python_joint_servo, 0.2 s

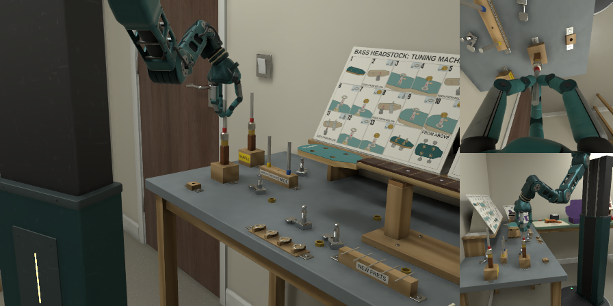R joints -17 42 70 -41 -100 -107, 607 86 1053, 5 1 -100, -39 92 -1, 3, tips 0 -10 151, 8 5 151, -9 5 152. Torso joints 815. Base. Camera -754 -760 1362, 82 50 -26, 52 -85 0
arm.servo_j([-0.294, 0.729, 1.221, -0.709, -1.751, -1.868])
arm.gripper.move(0.003)
arm.move_thumb(0.000, -0.010, 0.151)
arm.move_index(0.008, 0.005, 0.151)
arm.move_middle(-0.009, 0.005, 0.152)
torso.move(0.815)
base.move(0.000, 0.000, 0.000)

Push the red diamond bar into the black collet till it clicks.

arm.servo_j([-0.294, 0.724, 1.218, -0.708, -1.746, -1.862])
arm.gripper.move(0.025)
arm.move_thumb(0.000, 0.012, 0.137)
arm.move_index(-0.019, -0.011, 0.128)
arm.move_middle(0.019, -0.011, 0.128)
